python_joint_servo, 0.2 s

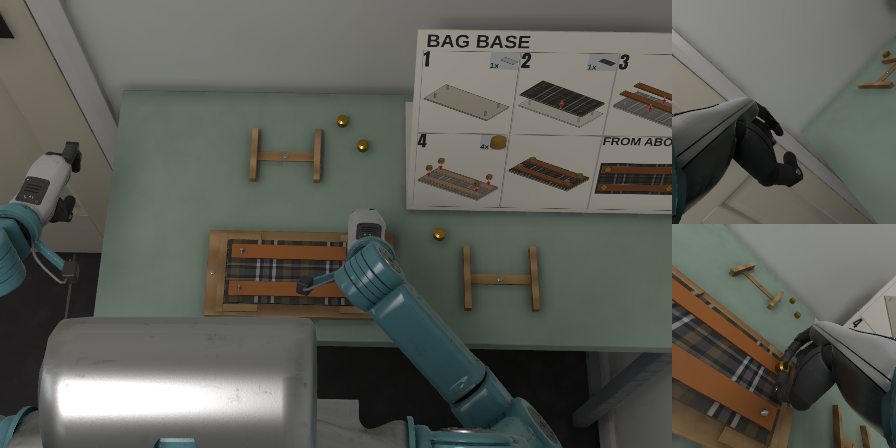R joints 20 22 -38 119 -1 -88 46, 444 -140 22, 0 0 -100, 100 -6 0, 4, tips 15 33 106, 19 60 108, 7 45 63. L joints 38 70 -56 125 4 -44 72, 504 274 119, 41 -7 -91, -89 16 -42, 19, tips 17 -23 106, 17 -70 108, 6 -43 74. Torso joints 308. Base. Camera -52 -124 1310, 39 2 -92, 3 -100 -1
right.servo_j([0.343, 0.381, -0.663, 2.071, -0.016, -1.531, 0.797])
right.gripper.move(0.004)
right.move_thumb(0.015, 0.033, 0.106)
right.move_index(0.019, 0.060, 0.108)
right.move_middle(0.007, 0.045, 0.063)
left.servo_j([0.662, 1.225, -0.985, 2.185, 0.073, -0.765, 1.250])
left.gripper.move(0.019)
left.move_thumb(0.017, -0.023, 0.106)
left.move_index(0.017, -0.070, 0.108)
left.move_middle(0.006, -0.043, 0.074)
torso.move(0.308)
base.move(0.000, 0.000, 0.000)

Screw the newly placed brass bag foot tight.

right.servo_j([0.344, 0.379, -0.663, 2.070, -0.017, -1.533, 0.799])
right.gripper.move(0.007)
right.move_thumb(0.015, 0.031, 0.106)
right.move_index(0.018, 0.062, 0.108)
left.move_thumb(0.017, -0.023, 0.107)
left.move_index(0.017, -0.070, 0.107)
